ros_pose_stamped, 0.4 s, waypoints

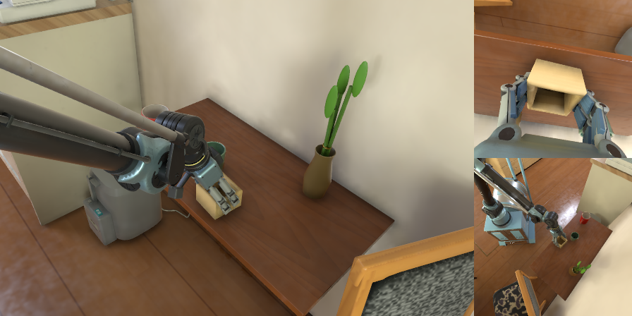R 597 585 36, 32 27 -91, -65 76 0, 81. Camera 612 -54 690, 3 77 -64, 100 3 7
pose: {position: {x: 0.5969, y: 0.5848, z: 0.0357}, orientation: {x: -0.336, y: 0.916, z: 0.075, w: 0.203}}
gripper: {position: 0.0814}

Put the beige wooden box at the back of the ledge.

pose: {position: {x: 0.5988, y: 0.5857, z: 0.0473}, orientation: {x: -0.336, y: 0.917, z: 0.076, w: 0.202}}
gripper: {position: 0.0715}
